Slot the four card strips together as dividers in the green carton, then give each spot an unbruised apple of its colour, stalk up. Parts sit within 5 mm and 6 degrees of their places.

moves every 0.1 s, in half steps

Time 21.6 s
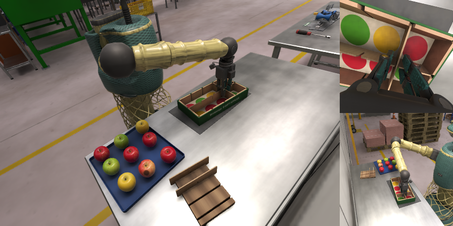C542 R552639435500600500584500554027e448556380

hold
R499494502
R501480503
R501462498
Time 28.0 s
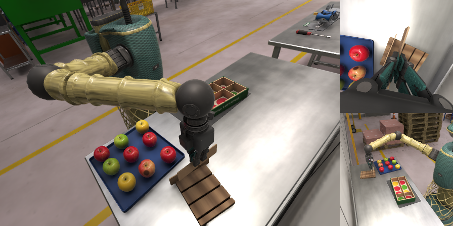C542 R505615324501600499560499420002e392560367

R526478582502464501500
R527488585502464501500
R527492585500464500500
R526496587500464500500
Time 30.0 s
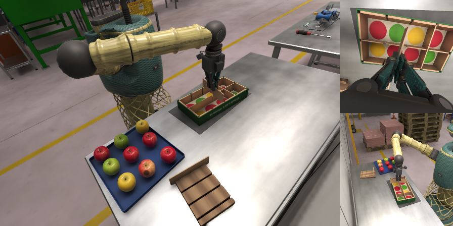C542 R533615417500600499590500544002e420548374

R519524565500470500500
R513526542500482500500
R507524523
R501516509503498499500
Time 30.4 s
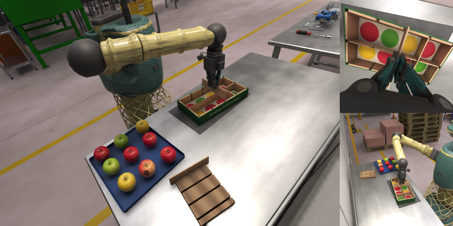C542 R536620425500600499584500553002e427549375

R499508502
hold
hold
hold
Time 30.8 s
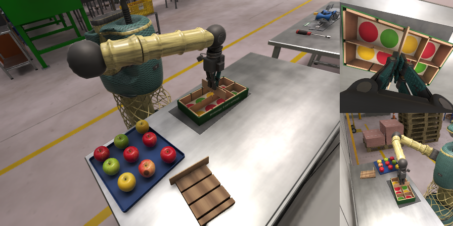C542 R536621425501600500584499554002e427550375

R497508501
R495518503498502499500
R497524503
R497528501
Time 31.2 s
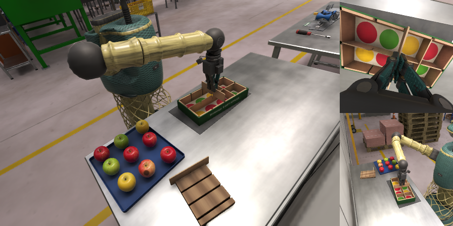C542 R535625425501600499585500553002e427550374

R499532502
R500534500
R500532500
R500528500
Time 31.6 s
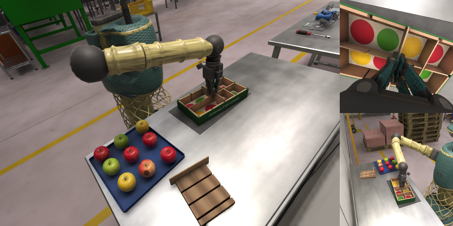C542 R535631425501600499585500553002e428553374

R499526502
R499526502
R499524502
R500520500
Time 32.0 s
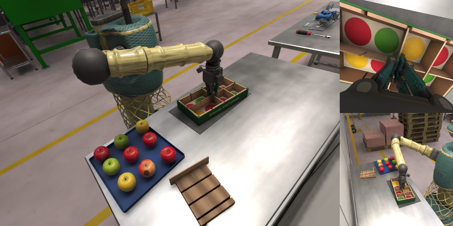C542 R535636425501600499585500553002e429555373

R500514500
hold
hold
R500518500
R500522500
hold
hold
R500526500
R500530500
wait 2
R500534500
R500538500
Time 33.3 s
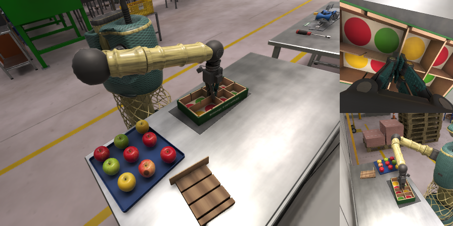C542 R535636425501600500585499553002e429555373

hold
hold
R500524500
R500512500497500501521
R500510500
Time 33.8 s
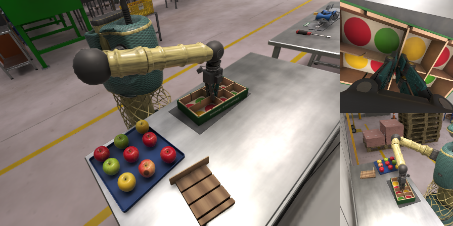C542 R535636425500600499585500553008e429555373

hold
hold
hold
R502496501
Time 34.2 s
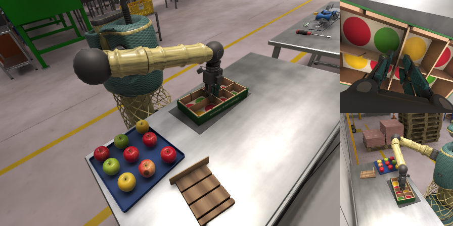C542 R535637425500600499585500553027e430555373

R501486498
R496458492500508500500
R492434480500518500500
R485432461501526498500
